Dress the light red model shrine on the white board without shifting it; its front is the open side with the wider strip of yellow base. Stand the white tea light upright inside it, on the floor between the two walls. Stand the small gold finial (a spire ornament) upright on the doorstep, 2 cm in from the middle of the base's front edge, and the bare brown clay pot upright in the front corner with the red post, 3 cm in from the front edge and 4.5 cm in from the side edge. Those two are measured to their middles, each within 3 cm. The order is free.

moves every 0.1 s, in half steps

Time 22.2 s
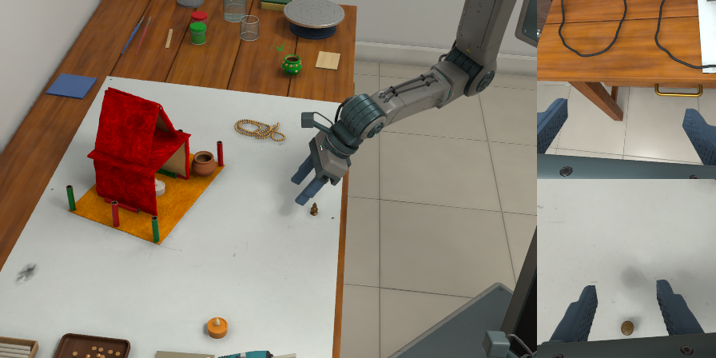C539 R528748550448585495488499599056e621709614 L565717387433573488508523597110e669704448

R588494504498488487500
R563496504
R535496503
hold
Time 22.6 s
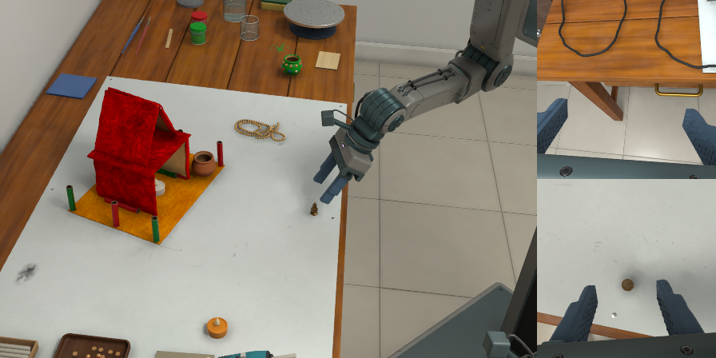C539 R538748551452587492484500599056e630707617 L566717387433573488508523597110e669704448

hold
hold
R497510501500500500489
R495524502
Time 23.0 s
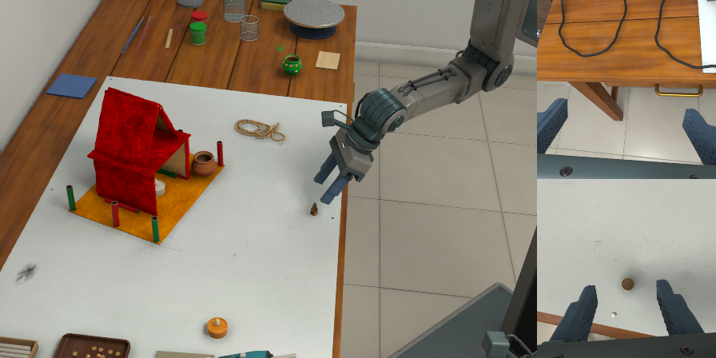C539 R538749551452587492484500599056e630707617 L565717387433573488508523597110e669704448

R491540500
R488550501
R488548498500502500500
R489540499
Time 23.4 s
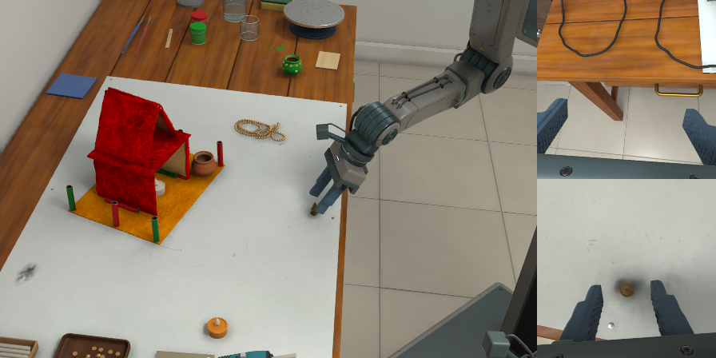C539 R536757550452587493485500599045e629708615 L565718387433573488508523597110e669704448

R493530501
R495524502
R497514501
hold
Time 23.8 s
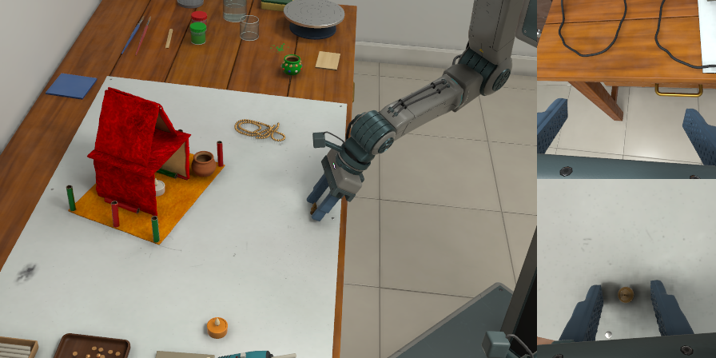C539 R535761550452588493485500599045e629708614 L565718387433573488508523597110e669704448

hold
hold
R502498501500500500468
hold
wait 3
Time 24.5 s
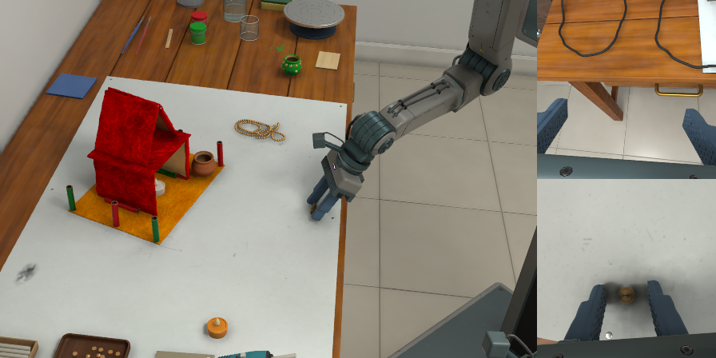C539 R535761550452588493485500599028e629708614 L565718387433573488508523597110e669704448

hold
R499496502
R497484501
R492470502
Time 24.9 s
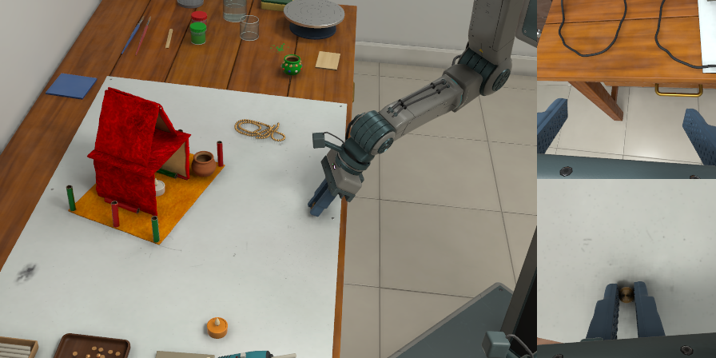C539 R535760550452588493485500599015e628708614 L565718387433573488508523597110e669704448

R476460503
R455460508
R425468509
R398478513500502500500
